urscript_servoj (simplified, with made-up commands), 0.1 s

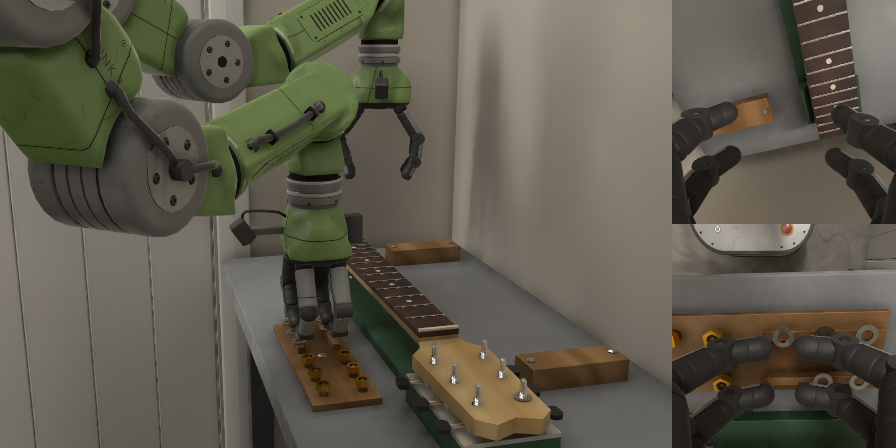R joints -52 -6 32 73 137 123 98, 326 117 885, 0 0 -100, -2 100 0, 13, tips 18 -15 131, 18 15 131, -18 15 131, -18 -15 131. L joints 28 2 49 63 119 149 76, 482 412 1014, 0 0 -100, -97 26 0, 66, tips 19 41 146, 18 -41 146, -18 -41 146, -18 41 146. Torso joints 840. Base. Camera 159 -706 1222, 22 94 -24, 97 -23 0
right: servoj([-0.9093, -0.0963, 0.5577, 1.2663, 2.3973, 2.1474, 1.7141])
right: rq_move(228)
right: set_thumb([0.018, -0.015, 0.131])
right: set_index([0.018, 0.015, 0.131])
right: set_middle([-0.018, 0.015, 0.131])
right: set_ring([-0.018, -0.015, 0.131])
left: servoj([0.4898, 0.0337, 0.8497, 1.0939, 2.0774, 2.5990, 1.3271])
left: rq_move(122)
left: set_thumb([0.019, 0.041, 0.146])
left: set_index([0.018, -0.041, 0.146])
left: set_middle([-0.018, -0.041, 0.146])
left: set_ring([-0.018, 0.041, 0.146])
set_torso([0.840])
set_base([0.000, 0.000, 0.0000])

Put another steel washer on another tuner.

right: servoj([-0.9090, -0.0846, 0.5293, 1.2564, 2.4229, 2.1036, 1.7393])
right: set_thumb([0.018, -0.014, 0.131])
right: set_middle([-0.018, 0.014, 0.131])
left: rq_move(121)
left: set_index([0.018, -0.042, 0.146])
left: set_middle([-0.018, -0.042, 0.146])
left: set_ring([-0.018, 0.042, 0.146])
set_base([0.000, 0.000, 0.0001])
